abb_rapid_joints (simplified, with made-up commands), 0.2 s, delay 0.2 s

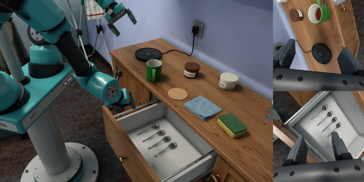R joints -10 41 131 -58 -11 -41, 544 -57 270, 20 52 -83, 91 21 35, 55. L joints 1 1 130 119 -19 -36, 446 259 482, 59 3 -81, -80 -14 -59, 94. Camera 767 -673 831, -22 77 -60, 96 27 0
T_ROB_R: MoveAbsJ [-10.1,40.7,131.5,-58.1,-11.4,-41.2], v10, fine, tool0;
T_ROB_R: g_MoveTo 54.6;
T_ROB_L: MoveAbsJ [1.3,1.4,130.5,118.9,-19.1,-35.8], v10, fine, tool0;
T_ROB_L: g_MoveTo 94.0;

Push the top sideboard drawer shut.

T_ROB_R: MoveAbsJ [-2.1,36.4,142.0,-42.3,-21.2,-56.0], v400, fine, tool0;
T_ROB_L: MoveAbsJ [1.8,4.1,130.0,106.5,-14.4,-40.8], v300, fine, tool0;
